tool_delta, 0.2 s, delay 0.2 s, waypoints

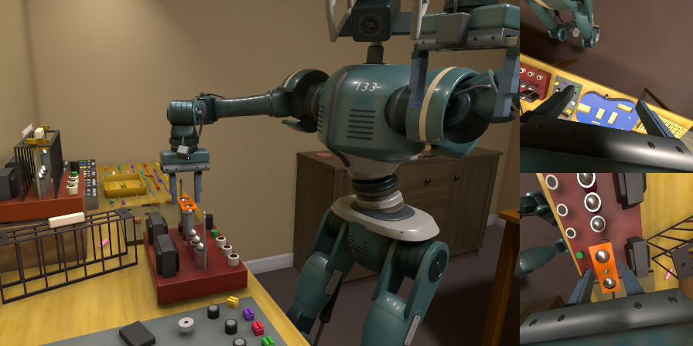R -176 292 864, 0 100 0, -92 1 -38, 45. L 273 28 519, 0 100 0, 56 0 -83, 110. Base. Camera 437, 1 25 97, 100 -2 0

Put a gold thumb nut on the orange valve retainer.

R484499476500500500490 B500500500
